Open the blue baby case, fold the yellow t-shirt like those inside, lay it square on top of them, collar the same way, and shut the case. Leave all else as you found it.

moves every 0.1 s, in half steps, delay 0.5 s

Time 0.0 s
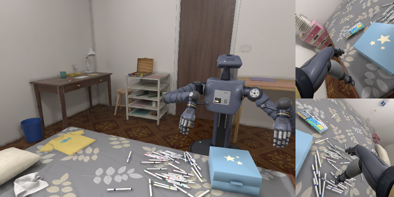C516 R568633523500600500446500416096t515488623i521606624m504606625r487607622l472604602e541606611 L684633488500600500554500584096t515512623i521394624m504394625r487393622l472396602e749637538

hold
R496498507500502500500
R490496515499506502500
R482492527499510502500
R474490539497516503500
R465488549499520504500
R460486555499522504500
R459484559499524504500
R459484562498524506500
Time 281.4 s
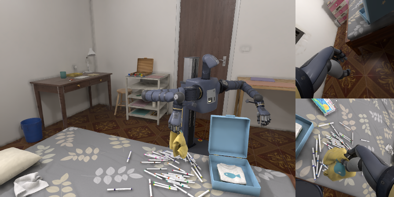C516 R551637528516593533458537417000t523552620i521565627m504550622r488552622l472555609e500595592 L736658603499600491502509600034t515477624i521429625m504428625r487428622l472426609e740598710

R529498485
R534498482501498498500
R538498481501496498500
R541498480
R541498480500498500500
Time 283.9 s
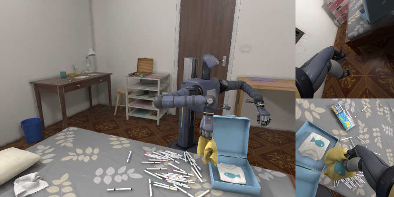C516 R596636508513592538469540414000t523552620i521565627m504550622r488552622l472555609e521592541 L736658603499600491502509600034t515477624i521429625m504428625r487428622l472426609e740598710

R539508486501496498500e534498474
R539510486501496498500e532496475
R540512487e532500475
R540514487500498500500e534504477
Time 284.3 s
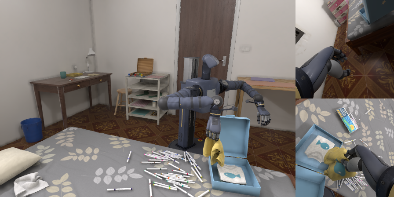C516 R605637504513591539472541413000t523552620i521565627m504550622r488552622l472555609e529592534 L736658603499600491502509600034t515477624i521429625m504428625r487428622l472426609e740598710

R540516487501496498500e535504478
R540516487501496498500e534502479
R540518487
R539518486500498500500
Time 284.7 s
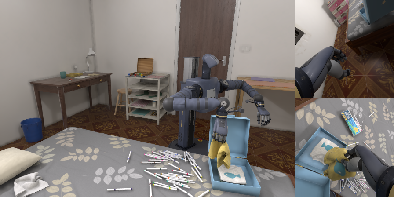C516 R613639501512591540474542413000t523552620i521565627m504550622r488552622l472555609e536592528 L736658603499600491502509600034t515477624i521429625m504428625r487428622l472426609e740598710

R533518489501496498500
R529516491501496498500
R524510494
R517506496
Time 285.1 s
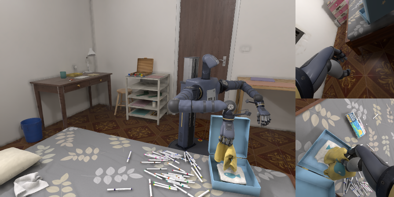C516 R623643498511590541476543413000t523552620i521565627m504550622r488552622l472555609e546593522 L736658603499600491502509600034t515477624i521429625m504428625r487428622l472426609e740598710

R508504497500500500500
hold
hold
hold
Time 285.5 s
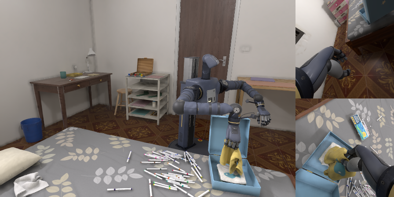C516 R630646496511590543479544413000t523552620i521565627m504550622r488552622l472555609e552594519 L736658603499600491502509600034t515477624i521429625m504428625r487428622l472426609e740598710

hold
hold
hold
hold
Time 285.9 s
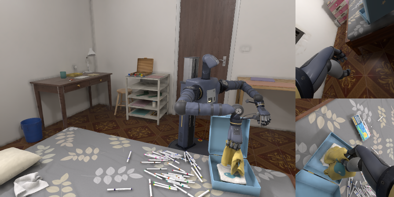C516 R631646495510590543479544413000t523552620i521565627m504550622r488552622l472555609e553594519 L736658603499600491502509600034t515477624i521429625m504428625r487428622l472426609e740598710

hold
hold
hold
hold
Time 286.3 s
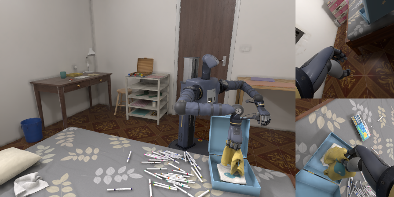C516 R631646496511590543479544413000t523552620i521565627m504550622r488552622l472555609e553594519 L736658603499600491502509600034t515477624i521429625m504428625r487428622l472426609e740598710

hold
hold
hold
hold
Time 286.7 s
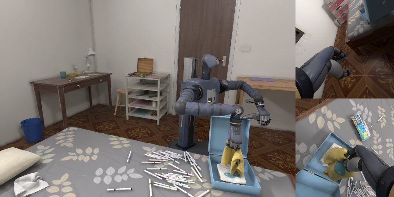C516 R631646496511590543479544413000t523552620i521565627m504550622r488552622l472555609e553594519 L736658603499600491502509600034t515477624i521429625m504428625r487428622l472426609e740598710

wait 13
R500500503500498500500
R502500504498496499500
R500502506500494497500
R501502508498492496500
R502504510498490496500
R504504511497488495500
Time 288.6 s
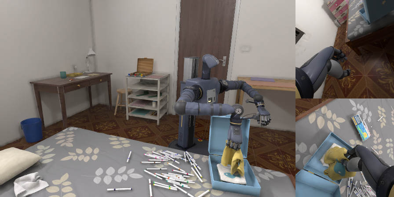C516 R631646496511590543479544413000t523552620i521565627m504550622r488552622l472555609e553594519 L736658603499600491502509600034t515477624i521429625m504428625r487428622l472426609e740598710

R504504511497488495500
R502502513497488495500l500499500
R502502513497488495500
R501504511497488495500
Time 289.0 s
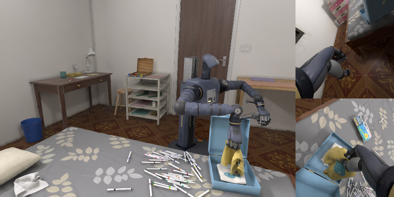C516 R631647497510590542484543411000t523552620i521565627m504550622r488552622l472555609e551595520 L736658603499600491502509600034t515477624i521429625m504428625r487428622l472426609e740598710

R502504510498488496500
R504504511498488496500
R502504513498486493500
R502504513498488493500
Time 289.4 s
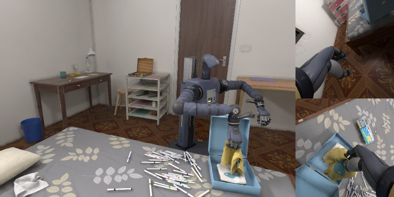C516 R632648500510591541494542409000t523552620i521565627m504550622r488552622l472554609e549595521 L736658603499600491502509600034t515477624i521429625m504428625r487428622l472426609e740598710

R502504513497488495500
R504504511497488495500
R502504510497488495500
R501504511497488495500
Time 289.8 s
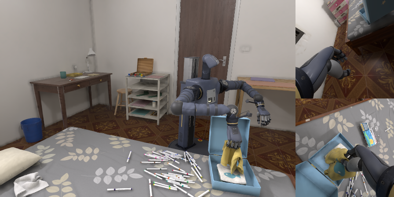C516 R633649502509591540504540408000t523552620i521565627m504550622r488552622l472554609e547596522 L736658603499600491502509600034t515477624i521429625m504428625r487428622l472426609e740598710

R502504513497488495500
R504504511498488496500
R504504511498488496500
R502504513497488495500
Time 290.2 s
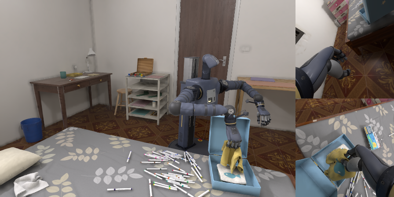C516 R633650504510592539514537408000t523552620i521565627m504550621r488552622l472554609e544596523 L736658603499600491502509600034t515477624i521429625m504428625r487428622l472426609e740598710

R502504513497488495500
R502504510497488495500
R502504510498488496500
R502502510498490496500t498528481
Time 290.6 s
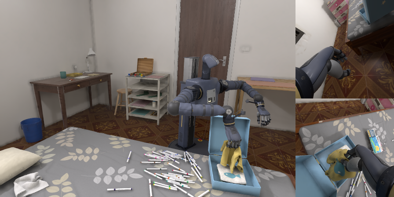C516 R634651507509592538524535409000t523552620i521565627m504550621r488552622l472554609e543597524 L736658603499600491502509600034t515477624i521429625m504428625r487428622l472426609e740598710

R502502507498494496500
R502502504500496497500
hold
R499500502500498500500
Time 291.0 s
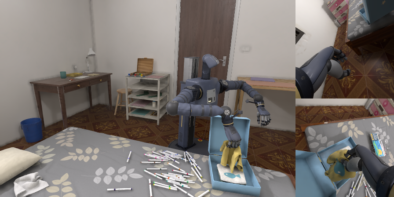C516 R634652509509593536533532411000t523552620i521565627m504549621r488552622l472554609e541597525 L736658603499600491502509600034t515477624i521429625m504428625r487428622l472426609e740598710

hold
hold
hold
hold
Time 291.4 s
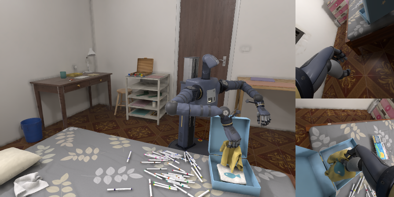C516 R635652511510593536538530413000t524553620i521565627m504549621r488552622l472554609e540597525 L736658603499600491502509600034t515477624i521429625m504428625r487428622l472426609e740598710

hold
hold
hold
hold
hold
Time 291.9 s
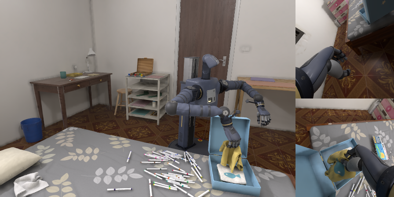C516 R634652511509593536538530413000t524553620i521565627m504549621r488552622l472554609e540597526 L736658603499600491502509600034t515477624i521429625m504428625r487428622l472426609e740598710

hold
R503498505
R504498511501498498500
R504498511501496498500
R502500510503496500500
R504498511503496500500
R504498511
R504498511501496498500
R504500511501496498500
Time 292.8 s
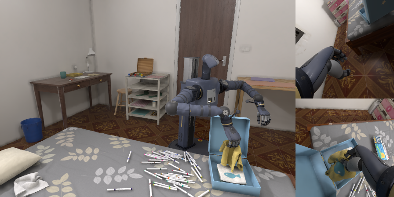C516 R635652512510592537539531413000t524553620i521565627m504549621r488552622l472554609e540597526 L736658603499600491502509600034t515477624i521429625m504428625r487428622l472426609e740598710

R504500511501496498500
R504498511503496500500
R504498511503496500500
R505498510501496498500
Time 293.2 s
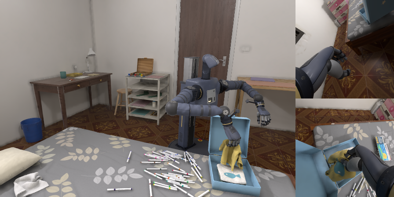C516 R636652514509592538541532415000t524553620i521565627m504549621r488552622l472554609e540597525 L736658603499600491502509600034t515477624i521429625m504428625r487428622l472426609e740598710

R504500511501494498500
R504500511503494500500
R504498511503496500500
R505498510504494498500e498492499
